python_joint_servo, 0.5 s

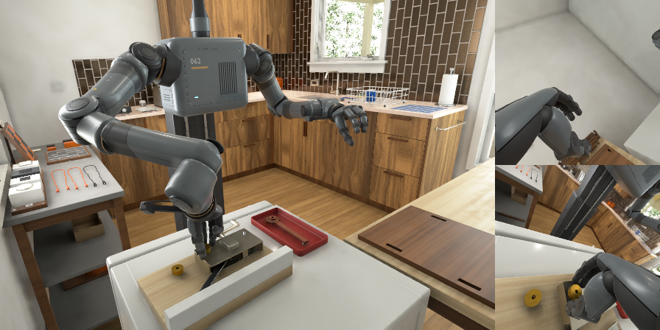R joints 41 54 -48 84 101 -95 -111, 497 -263 78, 2 1 -100, -77 64 -1, 35, tips 17 21 123, 26 73 125, 6 73 125, -13 41 67. L joints -26 42 -3 135 37 -12 0, 509 250 254, 70 -30 -65, -60 26 -76, 48, tips 17 -15 124, 26 -79 125, 6 -79 125, -13 -40 66. Torso joints 782. Camera 1046 -507 482, -78 53 -33, 57 82 -4
right.servo_j([0.710, 0.942, -0.833, 1.458, 1.767, -1.658, -1.932])
right.gripper.move(0.035)
right.move_thumb(0.017, 0.021, 0.123)
right.move_index(0.026, 0.073, 0.125)
right.move_middle(0.006, 0.073, 0.125)
right.move_ring(-0.013, 0.041, 0.067)
left.servo_j([-0.452, 0.730, -0.052, 2.357, 0.651, -0.209, 0.005])
left.gripper.move(0.048)
left.move_thumb(0.017, -0.015, 0.124)
left.move_index(0.026, -0.079, 0.125)
left.move_middle(0.006, -0.079, 0.125)
left.move_ring(-0.013, -0.040, 0.066)
torso.move(0.782)

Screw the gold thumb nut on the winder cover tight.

right.servo_j([0.717, 0.936, -0.840, 1.453, 1.758, -1.672, -1.941])
right.gripper.move(0.028)
right.move_thumb(0.017, 0.027, 0.123)
right.move_index(0.025, 0.068, 0.125)
right.move_middle(0.006, 0.068, 0.125)
left.servo_j([-0.452, 0.733, -0.052, 2.356, 0.654, -0.207, 0.005])
